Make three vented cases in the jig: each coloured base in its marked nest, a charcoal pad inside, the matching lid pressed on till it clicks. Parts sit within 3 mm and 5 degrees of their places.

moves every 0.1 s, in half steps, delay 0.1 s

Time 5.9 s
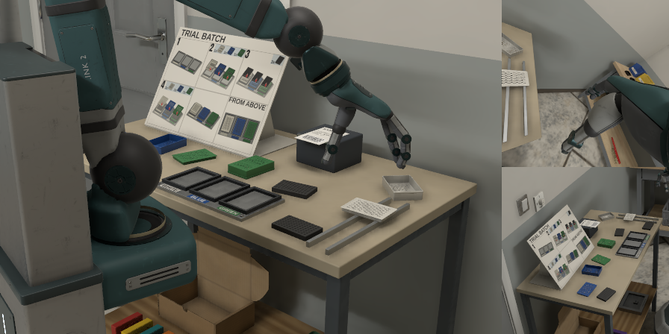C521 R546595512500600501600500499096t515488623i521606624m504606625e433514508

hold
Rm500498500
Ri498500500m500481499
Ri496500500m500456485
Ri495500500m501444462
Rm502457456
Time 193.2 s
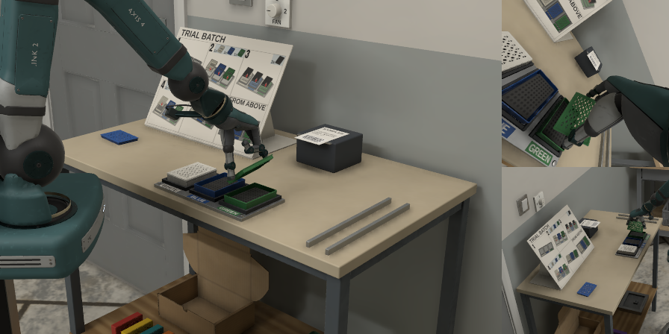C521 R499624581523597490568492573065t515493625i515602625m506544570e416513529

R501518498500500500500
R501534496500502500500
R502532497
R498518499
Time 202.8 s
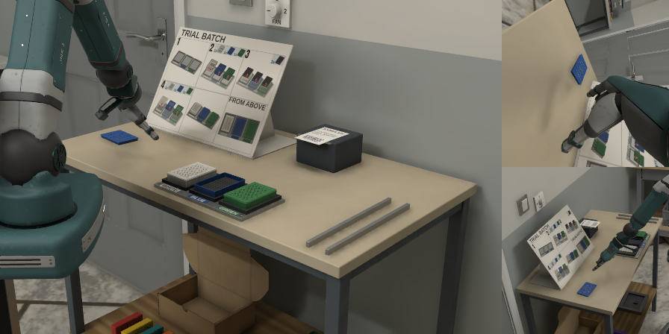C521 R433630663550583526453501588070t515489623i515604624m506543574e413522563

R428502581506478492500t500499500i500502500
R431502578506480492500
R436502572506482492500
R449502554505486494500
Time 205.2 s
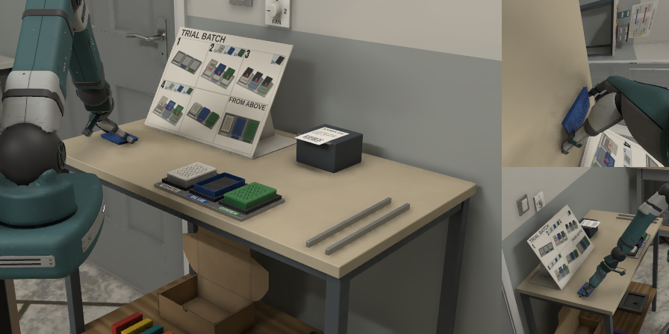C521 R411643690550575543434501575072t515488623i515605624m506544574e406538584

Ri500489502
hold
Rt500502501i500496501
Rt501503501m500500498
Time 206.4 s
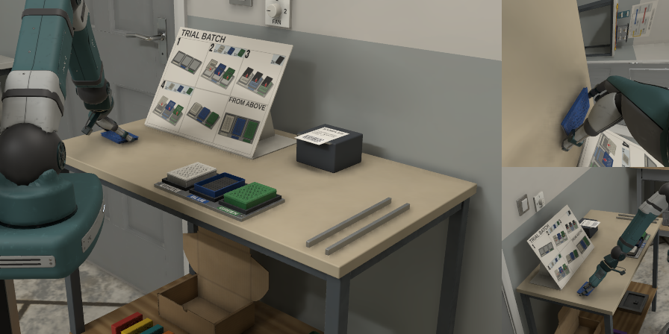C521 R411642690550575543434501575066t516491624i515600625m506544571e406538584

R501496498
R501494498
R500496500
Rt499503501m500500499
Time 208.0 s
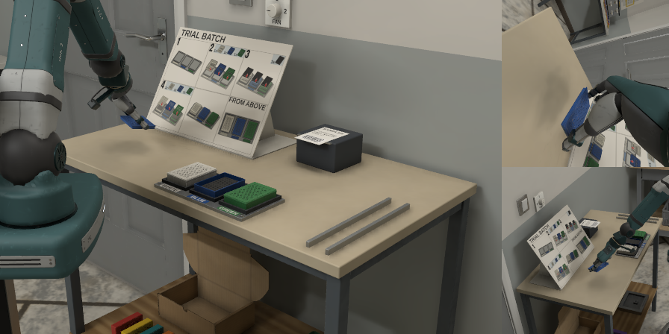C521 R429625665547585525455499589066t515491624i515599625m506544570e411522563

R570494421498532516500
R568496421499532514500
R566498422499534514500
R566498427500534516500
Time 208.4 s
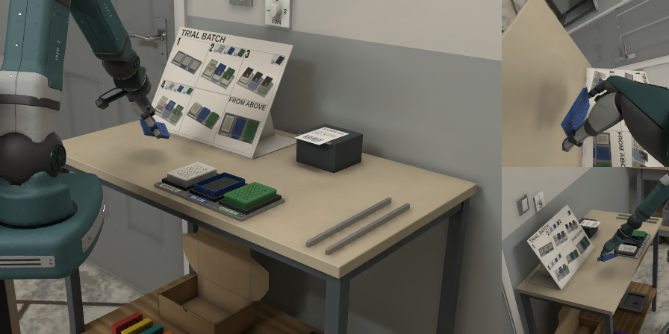C521 R443624648541590514477496597066t515491624i515599625m506544570e414518552

R564498428502534514500
R564500428503534512500
R563500430503534512500
R560500430503534512500
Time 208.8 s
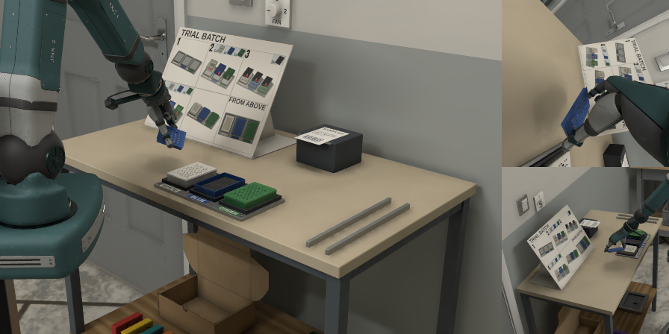C521 R456624631532594505506492600066t515491624i515599625m506544570e414515541

R560498430503534512500
R560500430504534511500
R559500432504534511500
R559500435503534510500
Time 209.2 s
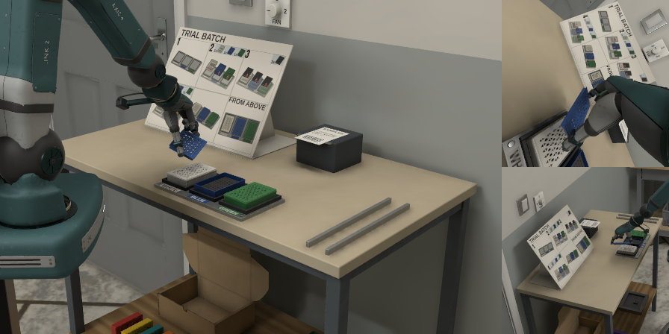C521 R467624617524597501532491594066t515491624i515599625m506544570e414514535

R558500433501534511500
R558500433501534511500
R558498433504534511500
R554498435504534508500
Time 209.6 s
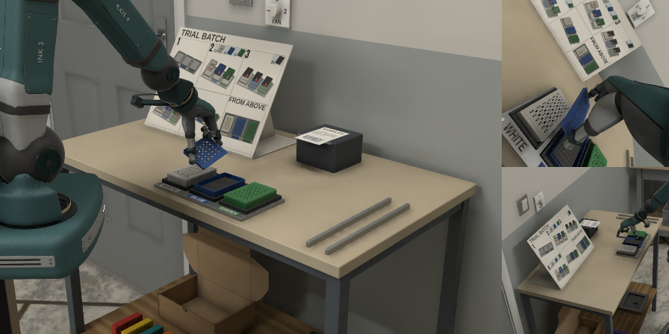C521 R477624605517599499552492585066t515491624i515599625m506544570e414513532

R545500446504528508500
R534500460501520506500
R521500476500512503500
R511500489
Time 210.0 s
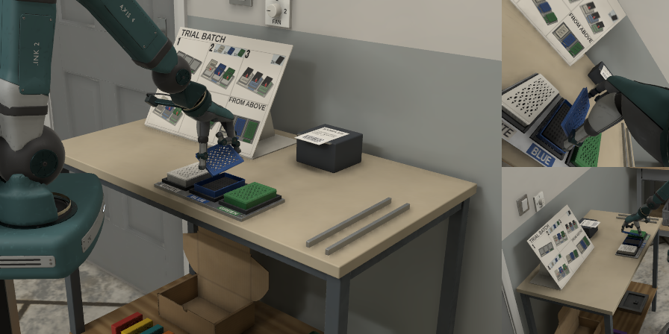C521 R484624595511599499567494574066t515491624i515599625m506544570e414513530

hold
R502500497
hold
hold
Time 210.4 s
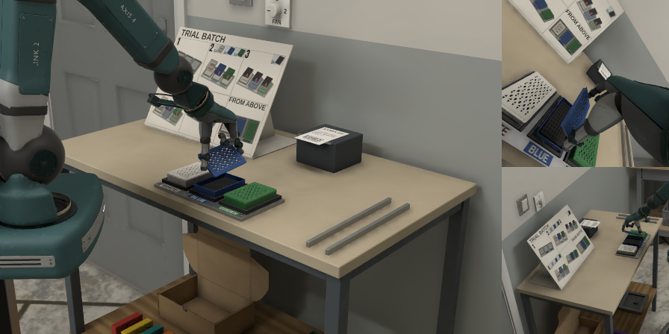C521 R485624594511599499568494573066t515491624i515599625m506544570e414513530

hold
R500520500
R500538497498498499500
R501534498
R501518498
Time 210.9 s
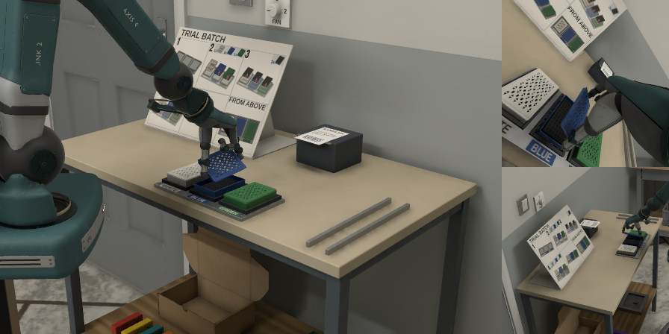C521 R485628594511599498568494573066t515491624i515599625m506544570e416514532

R499506494
R500502490500500497500
R500500487
R500500487498500499500
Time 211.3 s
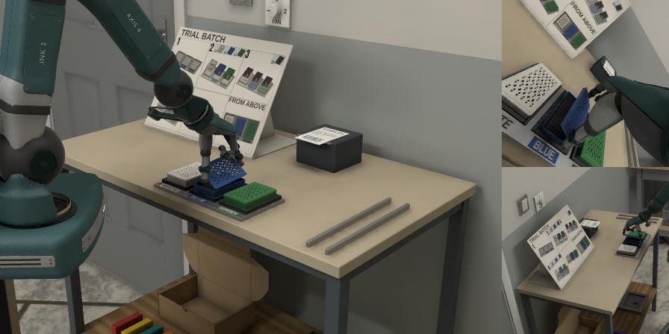C521 R485631593512599498567493574066t515491624i515599625m506544570e418514533

R503502492495500503500
R504506498493500509500t500504501
R500512503493500509500
R496512505495500506500i500495501
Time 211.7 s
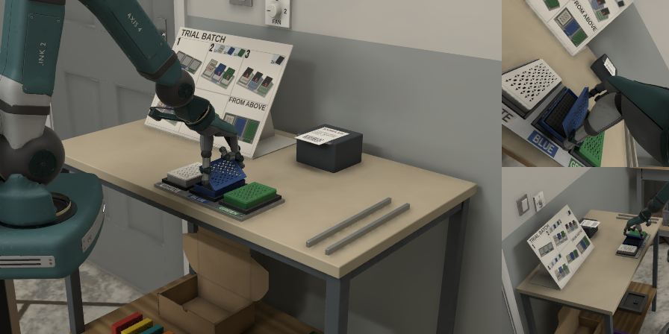C521 R486631592509599494568499574065t515492624i515601625m506544570e419514534

R496512505
R496512505500500503500
R496510502
R497510500
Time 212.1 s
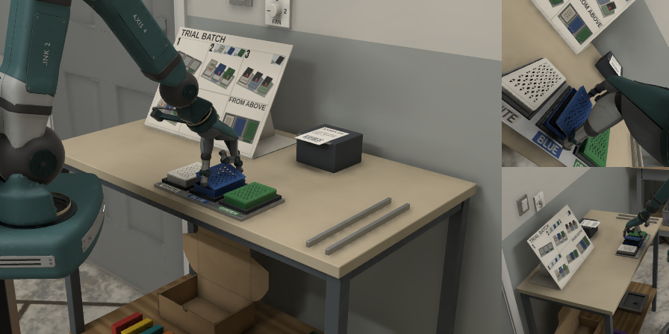C521 R485634593506600493567501574065t515492624i515600625m506544570e420515535

R497510500
R497510500
R496508505
R498506509502500501500
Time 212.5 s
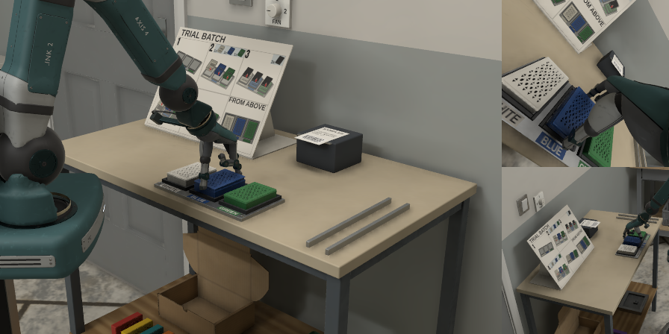C521 R484636593506600493567501574065t515492624i515600625m506544570e422515536

hold
hold
hold
Rt500502501i500498501
Rt501500500i501500500
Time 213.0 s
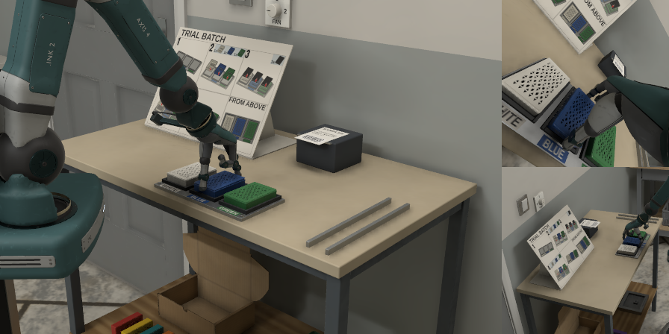C521 R484636594505600493568501574065t515491624i515599625m506544570e422515537

Rt500498500i500502500
Rt500496499i500504499
Ri500508498m500500501
Ri500505499m500500503
hold
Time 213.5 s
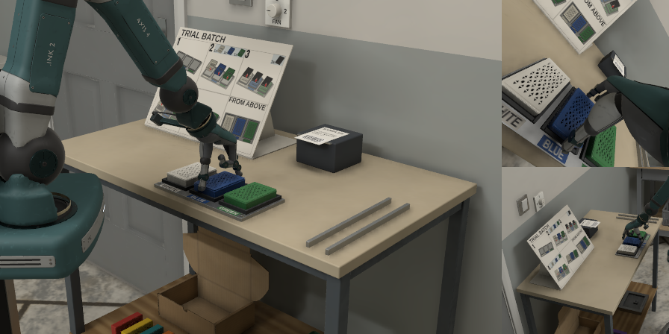C521 R484636594505600493567501574071t515488623i515604624m506544570e422515537

Rt501500500i500499500m500500503
R500498500
hold
hold
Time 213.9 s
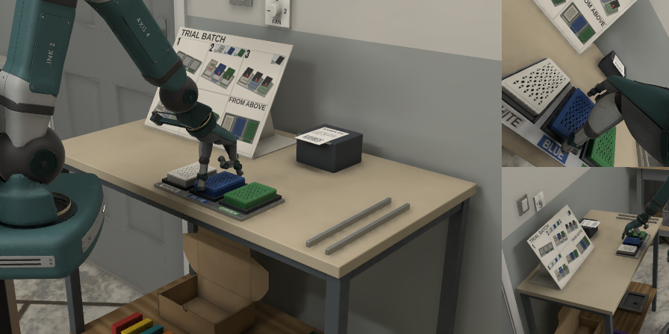C521 R484636594505600493567501574072t515488623i515606623m506543574e422515537

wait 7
R500490500
R500484500
R498482499501500498500
R497486500503502500500
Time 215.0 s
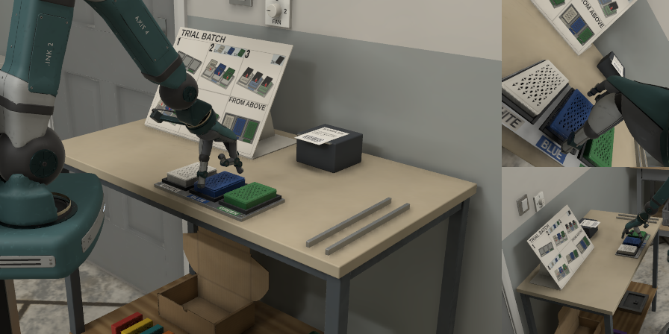C521 R484634594505600493567501574072t515488623i515606623m506543574e420515535

hold
R498498499
hold
Rt500517501i500481502
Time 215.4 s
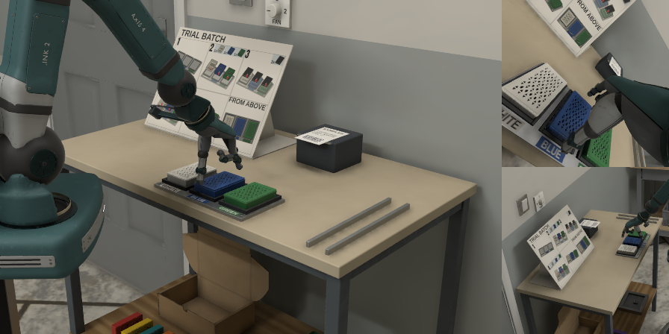C521 R484633594505600494568500573072t515488623i515606623m506543574e419514535

hold
Rt500515501i500484501
Rt500505500
Rt500504500i500497500
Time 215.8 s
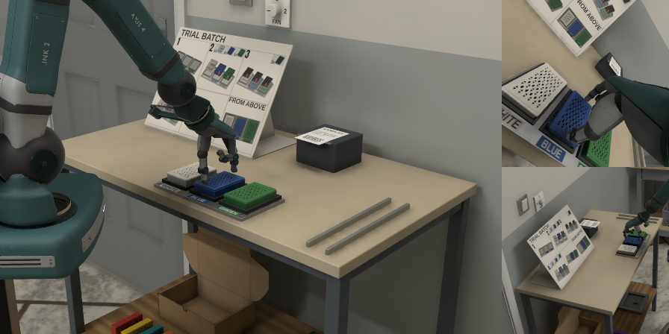C521 R484633594505600494568500573047t515504624i515588625m506543574e419514535

Ri500499500
R500502500
R500508500
R500512500
R500514500
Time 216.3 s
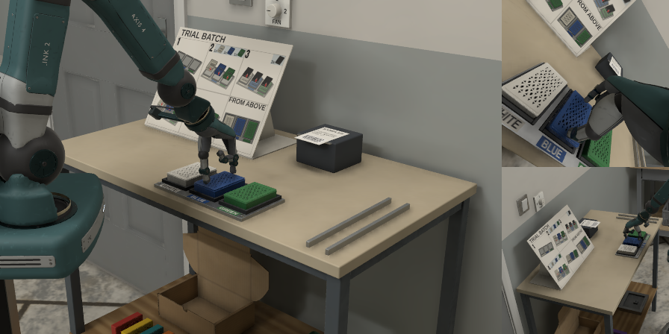C521 R484633594505600494568500573042t515507624i515586625m506543574e420514535

R500516500
R498522499500500500500
R500524497
Rt500502501
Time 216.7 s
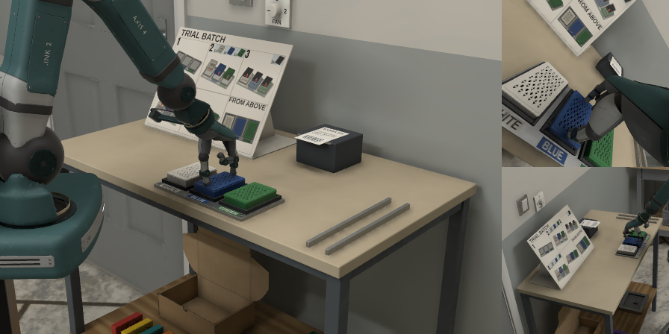C521 R484634595506600495568499573043t515506624i515585625m506543574e421515536

Rt500503501i500502501
Ri501502501
Ri501503501
R500510497t501503500
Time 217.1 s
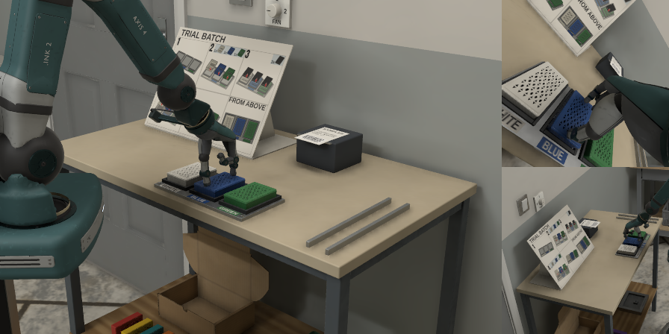C521 R484634595506600495568499573043t515506625i515584625m506543574e421515536

R500486497t501503500
R500460500501500498500t501500500i501506500
R498440499504500495500t500497500i500503500
R497440498506500492500t500494500i500504500
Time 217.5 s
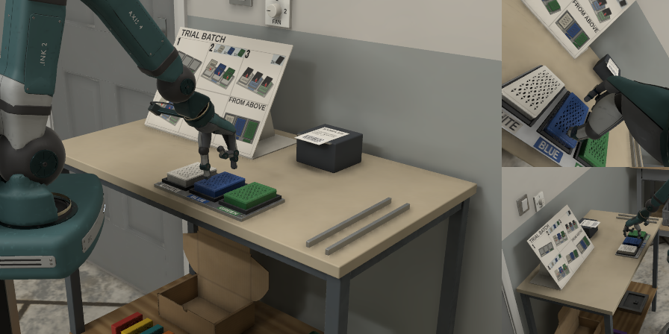C521 R484629594507600496568499573043t516509625i516589626m506543574e418514533

R498454499509502492500
R498466499509502492500t500493500i500504500
R500472497509502492500
R500474497509502492500t500493500i500505500
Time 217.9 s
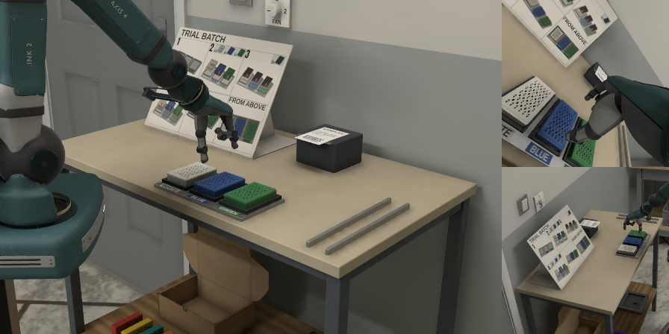C521 R483619594513599502569490572052t516502625i516593626m506543574e410513526

R498476499509500492500
R498478499509500492500t500494500i500505500
R498478499509502492500
R498478499509502492500t500495499i500505499
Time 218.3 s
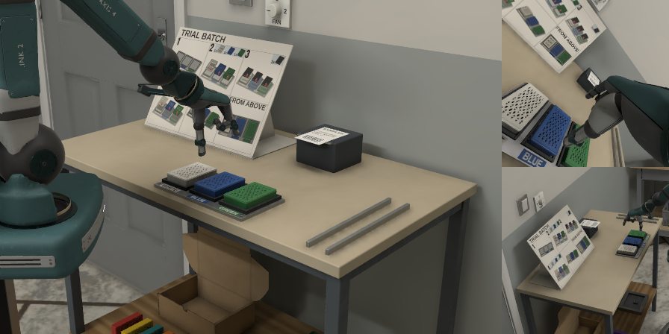C521 R483614594519598508568481570062t515494625i515599626m506543574e405513522

R498478499509500492500
R500478500507500491500t500495498i500505498
R498480499506500492500
R498484499507500495500
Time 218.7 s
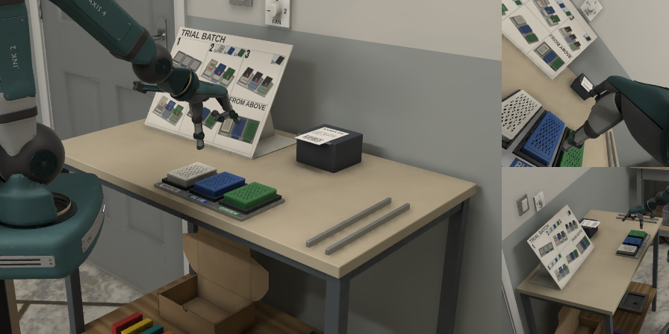C521 R483608594526595515567471568069t515489623i515602625m506543574e400513518

Rt500499500
R501498498501500498500
hold
R500500500
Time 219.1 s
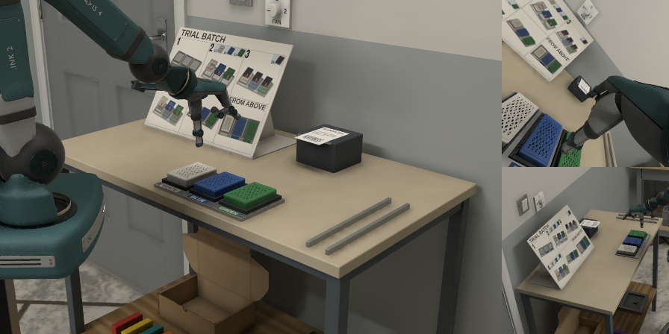C521 R483607594528595516567469568070t515487623i515601625m506543574e399513517

hold
hold
hold
hold
hold
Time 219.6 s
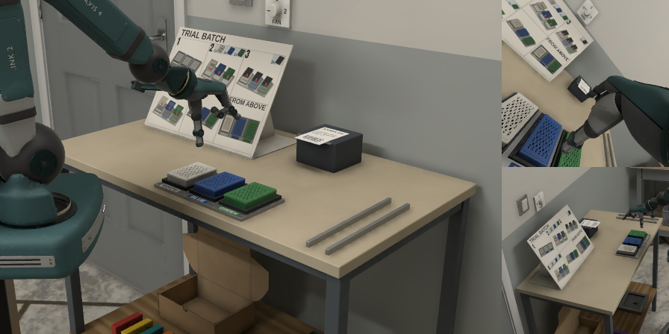C521 R483607594528595516567469568070t515488623i515601625m506543574e399513517

hold
hold
hold
hold
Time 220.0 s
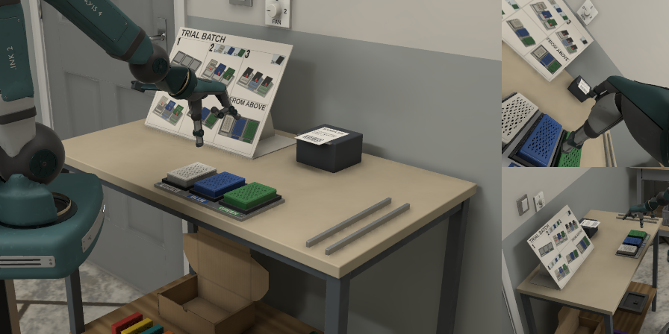C521 R483607594528595516567469568070t515488623i515601625m506543574e399513517

hold
hold
hold
hold
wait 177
done
